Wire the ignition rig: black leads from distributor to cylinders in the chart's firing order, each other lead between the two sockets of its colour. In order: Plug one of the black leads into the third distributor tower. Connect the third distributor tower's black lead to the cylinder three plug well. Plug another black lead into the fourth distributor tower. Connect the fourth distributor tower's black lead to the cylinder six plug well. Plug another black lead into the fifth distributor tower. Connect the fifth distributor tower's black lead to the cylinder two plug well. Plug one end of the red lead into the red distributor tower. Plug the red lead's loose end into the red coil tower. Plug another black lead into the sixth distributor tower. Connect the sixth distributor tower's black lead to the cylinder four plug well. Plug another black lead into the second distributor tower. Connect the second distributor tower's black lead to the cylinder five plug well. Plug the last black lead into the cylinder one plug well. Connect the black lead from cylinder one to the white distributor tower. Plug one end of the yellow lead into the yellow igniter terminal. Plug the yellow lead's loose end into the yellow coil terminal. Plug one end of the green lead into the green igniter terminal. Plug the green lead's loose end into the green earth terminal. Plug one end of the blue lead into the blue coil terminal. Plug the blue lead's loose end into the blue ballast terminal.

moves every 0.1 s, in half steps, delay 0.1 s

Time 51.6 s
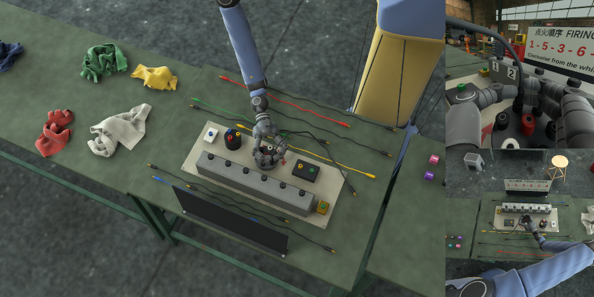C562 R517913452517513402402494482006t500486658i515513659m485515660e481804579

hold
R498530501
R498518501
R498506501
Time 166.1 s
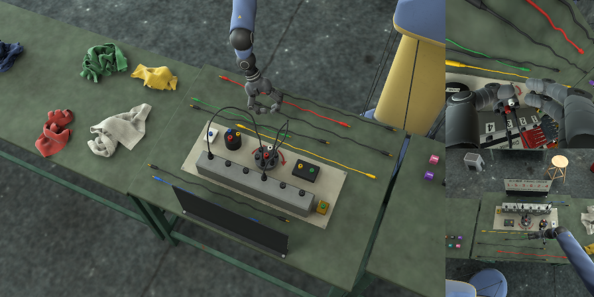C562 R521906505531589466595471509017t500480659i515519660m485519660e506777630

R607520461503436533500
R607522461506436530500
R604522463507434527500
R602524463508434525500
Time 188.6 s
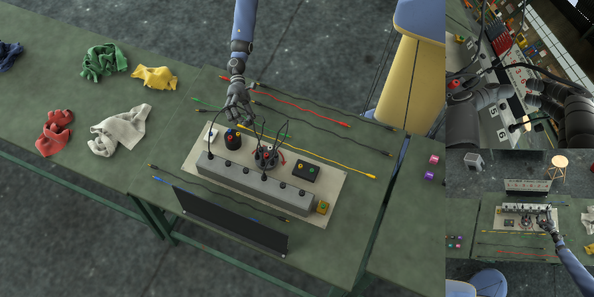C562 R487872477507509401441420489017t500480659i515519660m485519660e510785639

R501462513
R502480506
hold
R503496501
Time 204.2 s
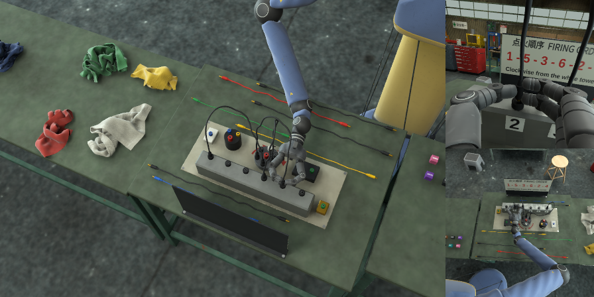C562 R525902423466506406406495534007t500484659i515513660m485514661e520844593

R503500501
R503498501t500506496i500495497m500494497
R504494500502500499500t500501498i500500499m500500498
R504492500504500498500t500498500i500503500m500503500
R502490499506500498500t500497500i500504500m500503499
R501486497506500498500t500499500i500501500m500500499
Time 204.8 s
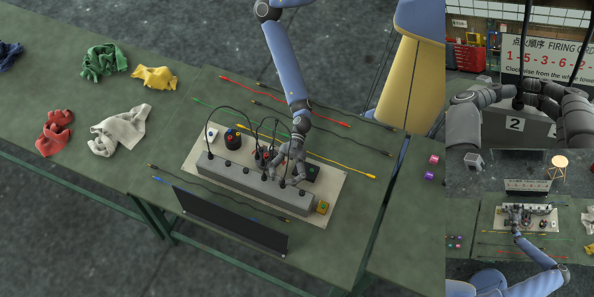C562 R525902423466509406406495534010t500483659i515515660m485516660e519843594

R501484497507500497500t500501500m500499500
R502488499508500499500i500498500
R503492501t500503499m500499500
Rt500505497i500497498m500497498
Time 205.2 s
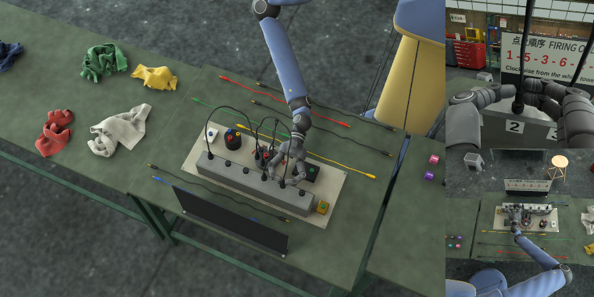C562 R525900422466514407406494534011t500482659i515516660m485516660e518840595

Rt500507497i500496498m500495498
Rt500507496i500495497m500494497
Rt500512493i500491496m500490495
Rt500518489i500486493m500485492
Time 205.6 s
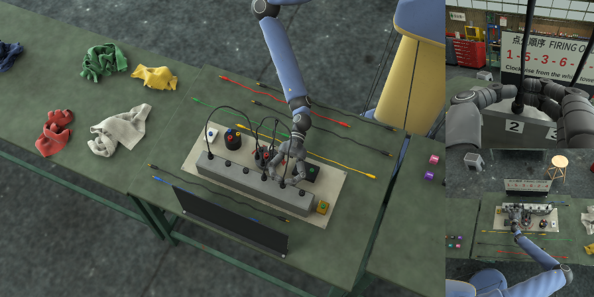C562 R525900422466514407406494534008t500485658i515514659m485515660e518840595

Rt500518489m500485492
Ri500486493m500485492
Rm500484492
Rt500517489
R503498501
R499504498
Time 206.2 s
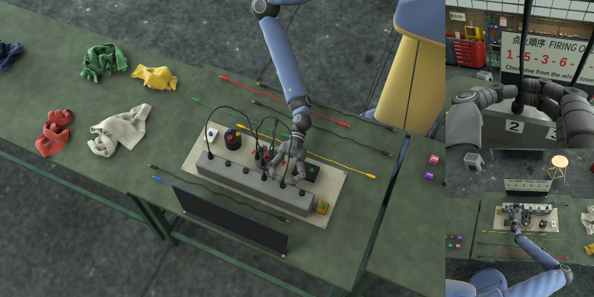C562 R525900422466514407406494534005t500486658i515513659m485515659e518840595

R498514496
R499524498
R500532500e505510491
R500536500
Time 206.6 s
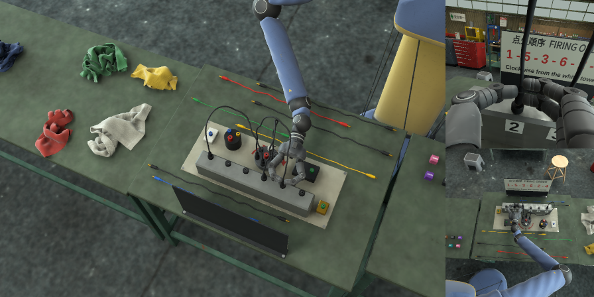C562 R525901422466514407406494534005t500486658i515513659m485514659e518841593

R499534498
R500534500
R498532501
R498520501
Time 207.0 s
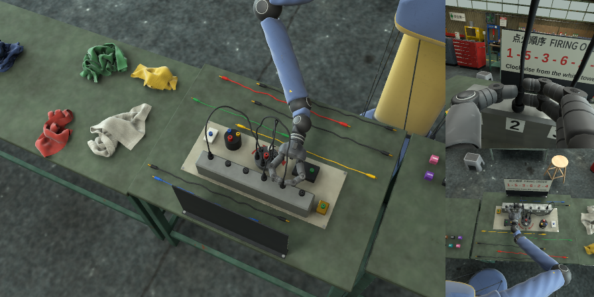C562 R525901422466514407406494534005t500486657i515513659m485514659e518841593

R498508501
R500506500
hold
hold
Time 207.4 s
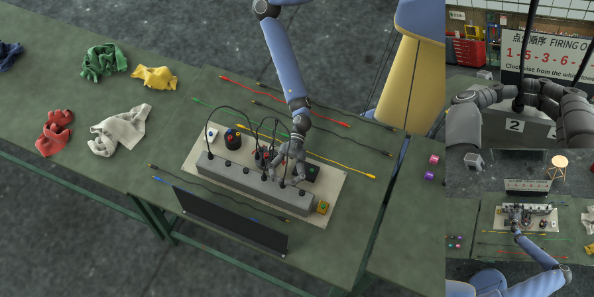C562 R525901422466515407406494534005t500486658i515513659m485514659e518841594

R500504500
R500500500
R500498500
R500496500
hold
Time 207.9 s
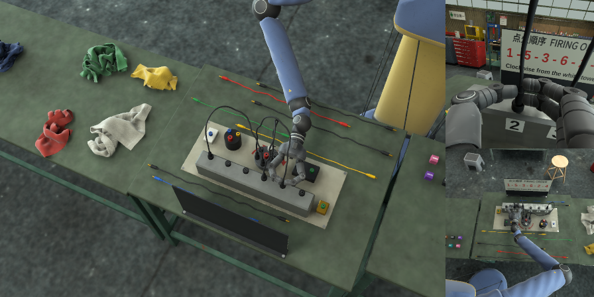C562 R525901422466515407406494533005t500486658i515513659m485514659e518840594

hold
R500502500
R500506500t500518489
R500504500t500513492i500491495m500489495
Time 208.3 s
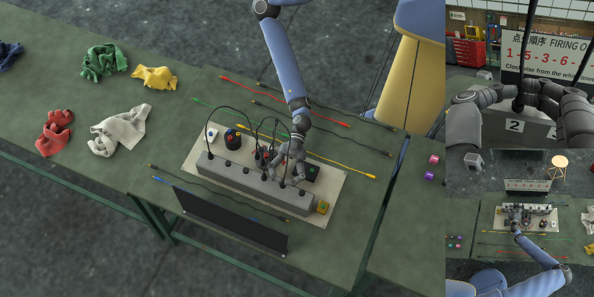C562 R525901422466514407406494534005t500486658i515513659m485514659e518841594

R500502500t500502498i500499499m500498499
R499500498t500495501i500505501m500504501
R500500500t500494501i500506501m500505501
R503496507t500494501i500506501m500505501
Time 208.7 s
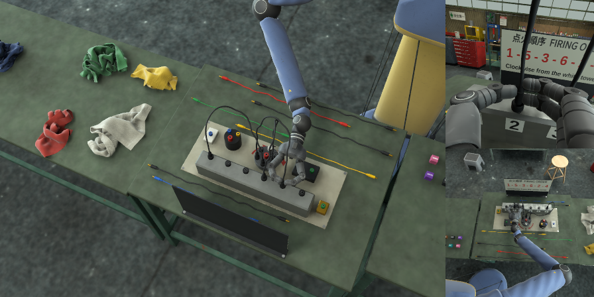C562 R524901422466514407406494534010t500483658i515515660m485516659e518841594

R507492517e494488511
R514488529t500499500i500501500m500501500e493484518
R516486532
R511488521t500501500
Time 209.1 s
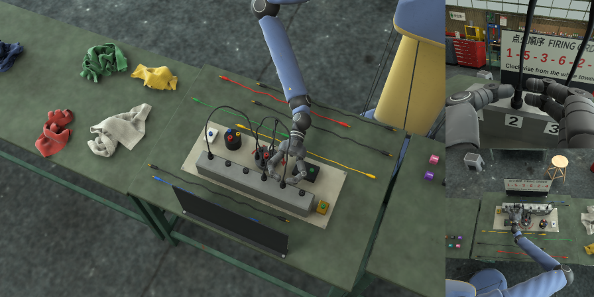C562 R526900426466514407406494533019t500478659i515520660m485520660e517838598

Rt500501500
hold
hold
hold
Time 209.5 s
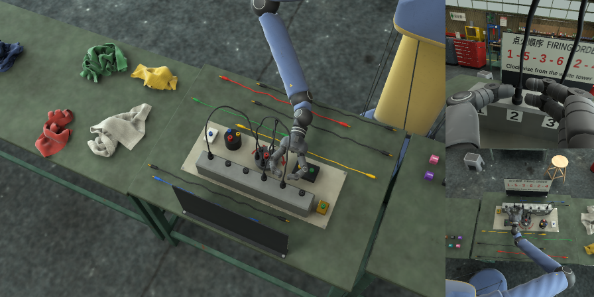C562 R526899428466514407406494534018t500479659i515519660m485520660e517838598

hold
R514494522
R526490546501500502500
R534486566505498507500
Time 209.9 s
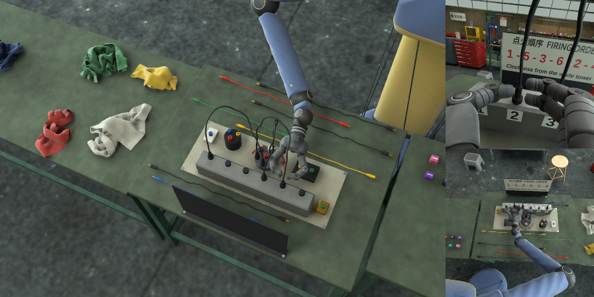C562 R528899431466514407406494534018t500479659i515519660m485520660e517837602

R542482580509496511500e490466552
R546484589523492529500e484450555
R548486588536488548500e481440553
R545488574544482557500
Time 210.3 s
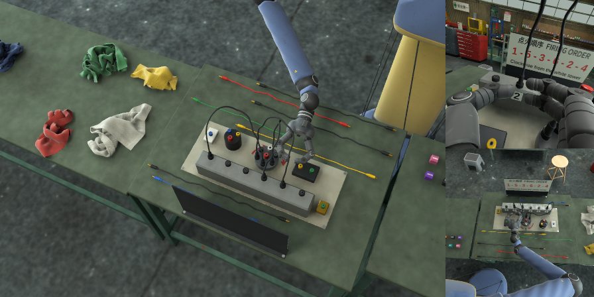C562 R537896449467521408407474527018t500479659i515519660m485519660e514828614

R538492560547476558500
R533494553547472558500
R529494548546470557500
R530494544545468555500
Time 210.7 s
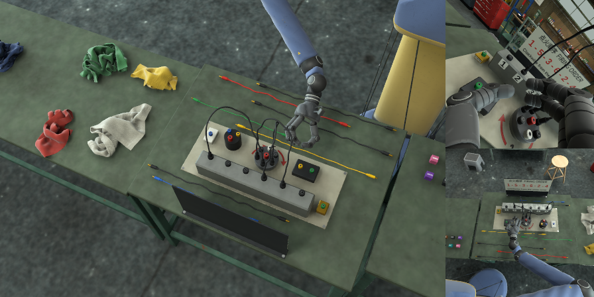C562 R545895463470538413427432496018t500479659i515519660m485519660e511816621

R529494542544464553500e487440521
R531498541544460553500e485440517
R530500540543458551500
R531502537543456549500
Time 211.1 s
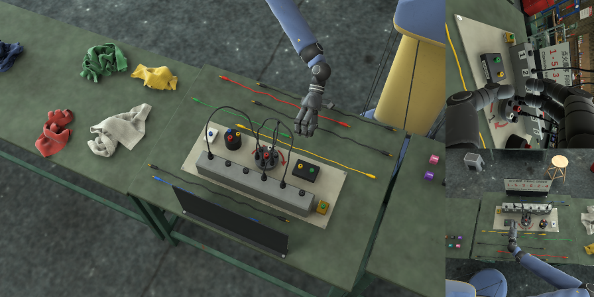C562 R551896472474554420466418455018t500479659i515519660m485519660e509805625

R532500534542452547500
R532504534542450543500
R532506534541448541500
R533508532541444539500
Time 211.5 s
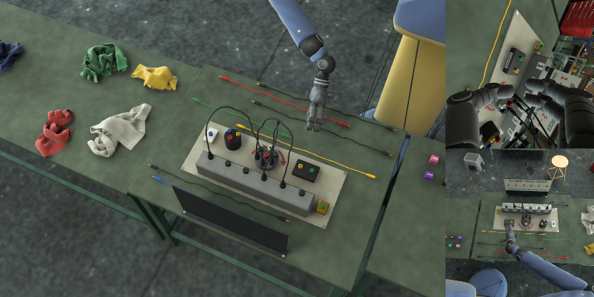C562 R557897480478569431516433428018t500479659i515519660m485519660e507799625

R535510531540442537500
R534512529537440536500e487488460
R536514528536438535500
R535514526537438530500
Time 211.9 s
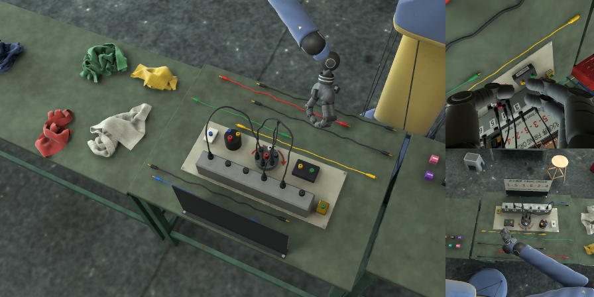C562 R565900487484581443564464432018t500479659i515519660m485519660e505798617

R535516526535436526500
R535516526535432526500
R537518526534432523500
R538518523532432519500e492506425
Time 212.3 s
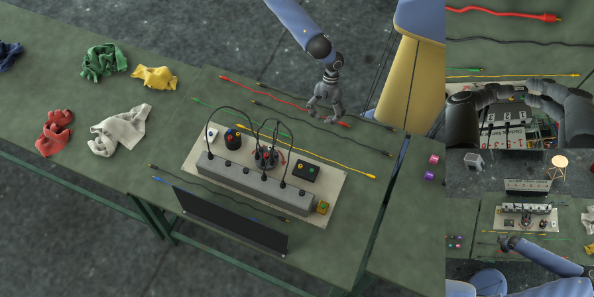C562 R572904494491590458595494468018t500479659i515519660m485519660e503800604

R538520523531430517500e494506424
R538522523528428514500e500510433
R540522522526428511500e500512439
R540524522525426507500e503512440
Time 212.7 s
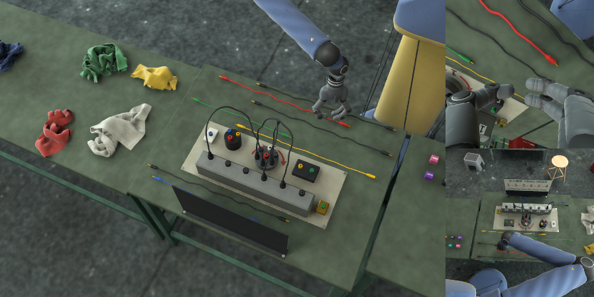C562 R581909500498597475597508522018t500479659i515519660m485519660e502803589

R538526523524426505500
R538532523522426501500
R537536521521428498500
R532548519518438497500
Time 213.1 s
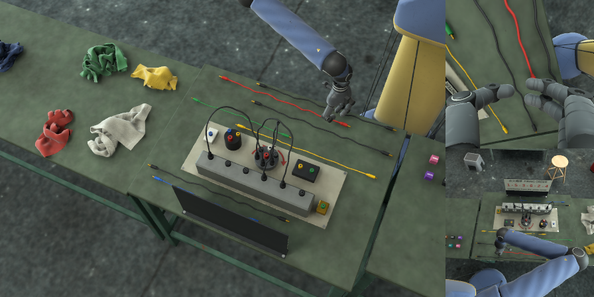C562 R589916505505600492569502572018t500479659i515519660m485519660e504807576

R523558514512454497500
R512556508506476498500
R504546505502492499500e506516504
R503526503
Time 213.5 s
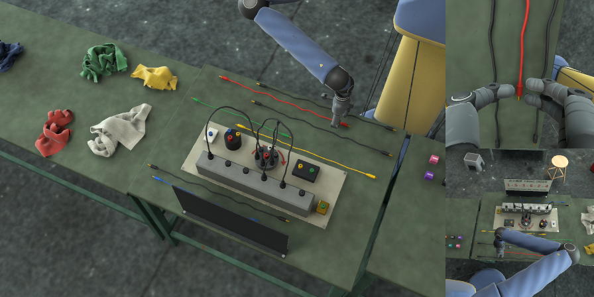C562 R592929508508600502546495589018t500479659i515519660m485519660e506814572

hold
hold
hold
hold
hold
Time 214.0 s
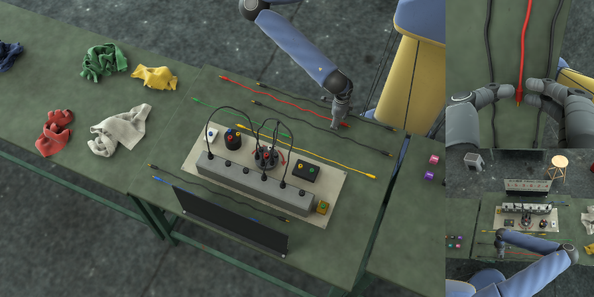C562 R592931508508600501546495589018t500479659i515519660m485519660e506814572

R502498499
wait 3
R504500498
R508502499500502500500
R511502500
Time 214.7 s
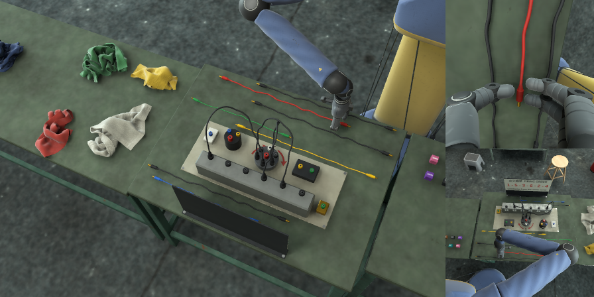C562 R593932507508600501546495589018t500479659i515519660m485519660e506814571

R510504498500502500500
R510504498500504500500
R511504500
R511504500500502500500
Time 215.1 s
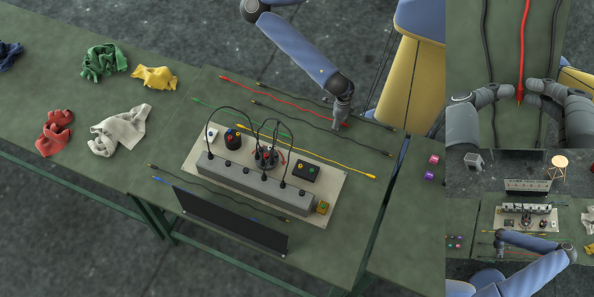C562 R595933507508600501548495588018t500479659i515519660m485519660e507816570

R510506498
R510506498
R508506499
R508504499
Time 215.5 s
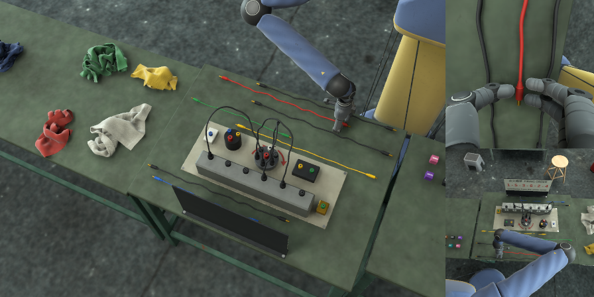C562 R596935506509600501548495587018t500479659i515519660m485519660e508818569

R510504498
R510506498
R508506499
R508504499
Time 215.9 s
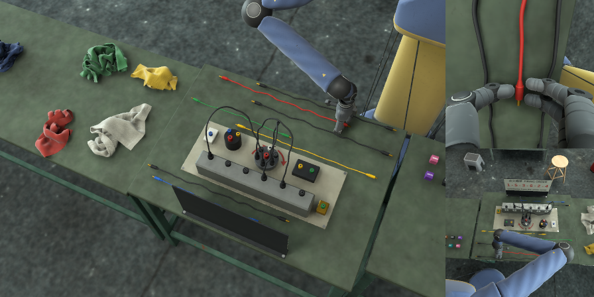C562 R597936506509600501548495587017t500480658i515519660m485519660e509819567

R503498501
hold
hold
hold
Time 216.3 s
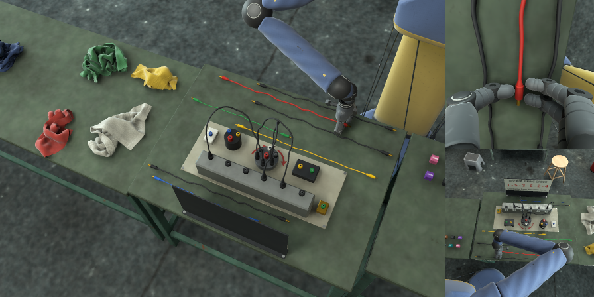C562 R597936506509600501548495587017t500480658i515519660m485519660e509819567

hold
Rt500500501
hold
hold
R503500501t500499501
R503502501
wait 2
R503500501t500504500i500495500m500495500
R503498501
Rt500504500i500495500m500495500
Rt500499500i500495500m500499500
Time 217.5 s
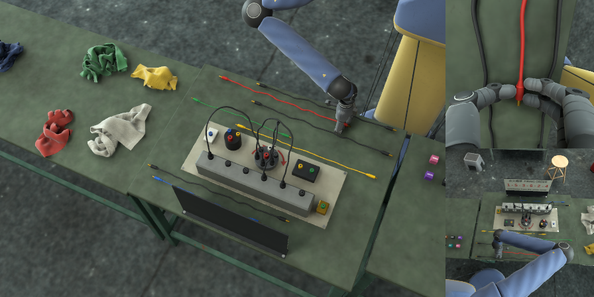C562 R597936506509600501548495587010t500483659i515515660m485516660e509819568

Rt500500499i500499499m500499499
Rt500504498i500497498m500496498
Rt500508496i500496497m500494497
Rt500506497i500497498m500496498
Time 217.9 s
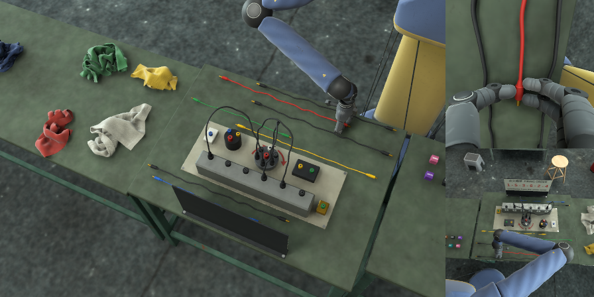C562 R597937506509600501548495587009t500483658i515514660m485515660e509819567

Ri500495498m500495498
Rt500505498
R503494501500502500500
R503474501500508500500
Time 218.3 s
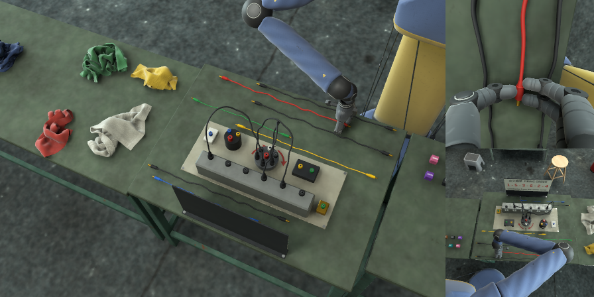C562 R597936506509600501549495587008t500484658i515514660m485515660e509819568

R502450499500516500500
R499430498500530500500
R493418499501542502500m500495498
R480428498497558503500t500507496i500494497m500494497
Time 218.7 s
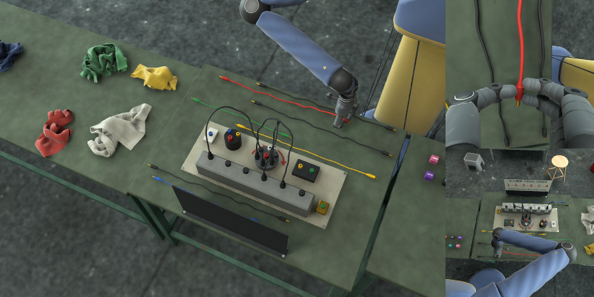C562 R596922506508600499567495574008t500484658i515514660m485515660e506813569

R467444494493572503500i500493497m500493497e482460551
R458458494488578503500t500508496e484462565
R456466495487578501500e486470575
R455474495486578497500m500493497e490474585
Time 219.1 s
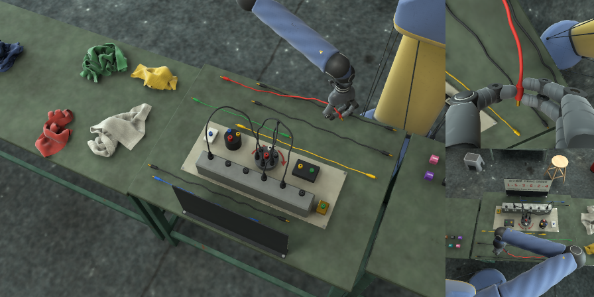C562 R587912504503599488597500526007t500484658i515514660m485514660e503805581

R454476494483578496500t500508496i500492496e493474586
R454478494480578493500e498472592
R456480493479576492500
R453480492477576488500
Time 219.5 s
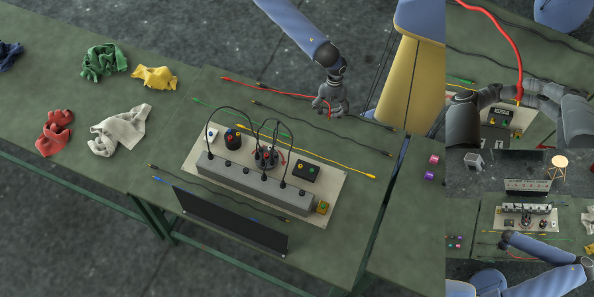C562 R576908502497597474594494468007t500484658i515513660m485514660e502800597

R454482494476574484500
R452484494475574482500
R452486494474572480500
R453486492473570477500
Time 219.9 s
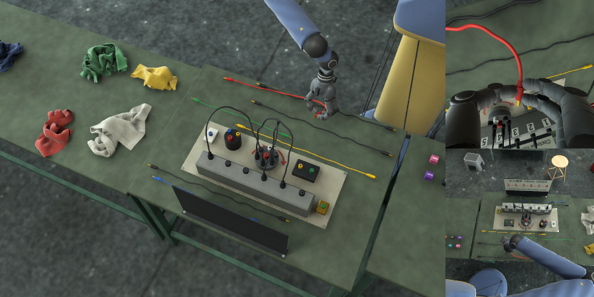C562 R564905500491592461561474425007t500484658i515513660m485514660e504795616

R453486492470568476500
R453486492469568472500
R452486490468566470500
R451486488465564469500
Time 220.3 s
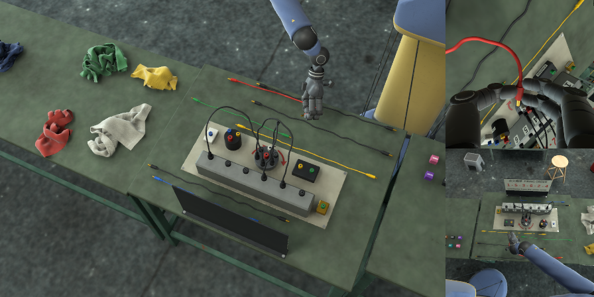C562 R553902498485584448509448415007t500484658i515513660m485514660e507790631

R452488490464562467500
R452488490463558464500
R451490488460556463500
R454490485458554461500
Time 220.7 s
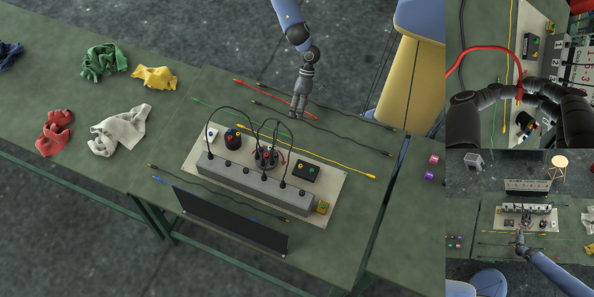C562 R541900494480573435457433439007t500484658i515513660m485514660e510786640

R454490483457550460500
R455492480455546460500
R456494478455544460500e500518496
R457494475452538459500e497524482
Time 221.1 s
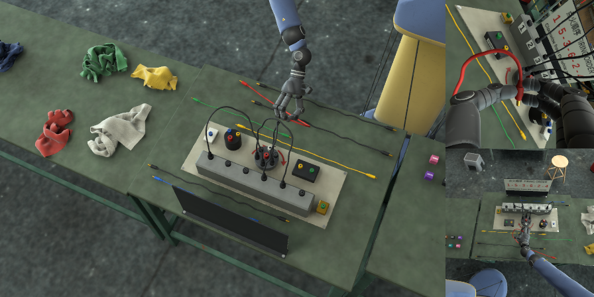C562 R530898490474557422421441483007t500484658i515513660m485514660e511788641

R457496470449534461500e498540479
R459500465446528464500e497558468
R463506459445522469500e499576457
R460508447444518470500
